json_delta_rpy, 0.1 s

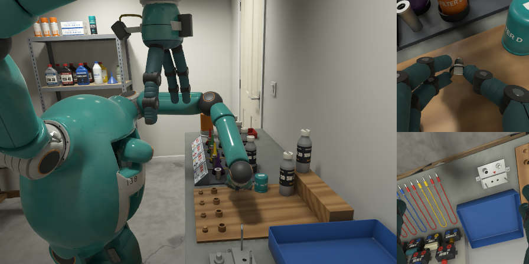R 388 -327 493, 0 0 -100, 0 100 0, 126, tips 0 -75 146, 12 74 147, -12 74 147. L 464 211 59, -9 78 -62, 97 -7 -22, 11, tips 0 9 146, 12 -20 147, -12 -19 149. Base. Camera 534 -736 572, -22 93 -29, 98 22 -4

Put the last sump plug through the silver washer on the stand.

{"left": {"position": {"x": -0.7, "y": 1.9, "z": 4.9}, "rotation": {"roll": -2.4, "pitch": -0.1, "yaw": 0.2}, "grip": 0.00}}
